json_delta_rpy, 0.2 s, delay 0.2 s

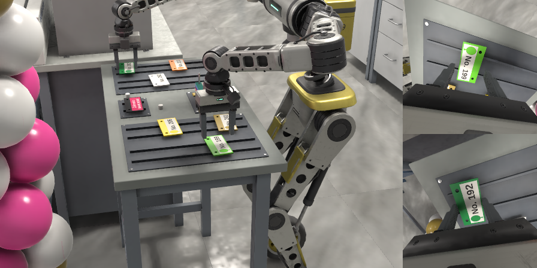R 566 -331 25, 0 0 -100, -100 7 0, 55. L 369 325 52, 0 0 -100, 100 6 0, 67. Base. Camera 678 1692 765, -17 -87 -46, -98 20 -1

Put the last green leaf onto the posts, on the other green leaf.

{"right": {"position": {"x": -25.6, "y": 34.3, "z": 14.0}, "grip": 0.45}}
